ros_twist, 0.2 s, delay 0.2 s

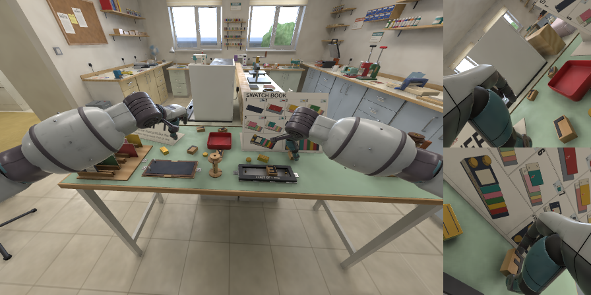R 747 -417 42, -7 -38 -92, 97 -23 2, 26, tips 21 26 153, 22 90 155, 9 54 87. L 865 108 143, 43 3 -90, -81 45 -37, 49, tips 22 -10 153, 22 -105 154, 8 -55 93. Camera 238 -11 475, 80 -10 -59, -12 -99 0

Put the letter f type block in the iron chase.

right_twist: {linear: {x: -0.065, y: 0.161, z: 0.084}, angular: {x: 0.18, y: -0.28, z: 0.12}}
right_gripper: {position: 0.011}
right_thumb: {thumb_x: 0.000, thumb_y: 0.000, thumb_z: 0.000}
right_index: {index_x: 0.000, index_y: 0.000, index_z: 0.000}
right_middle: {middle_x: 0.000, middle_y: 0.000, middle_z: -0.010}
left_twist: {linear: {x: 0.132, y: -0.190, z: -0.034}, angular: {x: 0.30, y: 0.02, z: -0.34}}
left_gripper: {position: 0.049}
left_thumb: {thumb_x: 0.000, thumb_y: 0.000, thumb_z: 0.000}
left_index: {index_x: 0.000, index_y: 0.000, index_z: 0.000}
left_middle: {middle_x: 0.000, middle_y: 0.000, middle_z: 0.000}
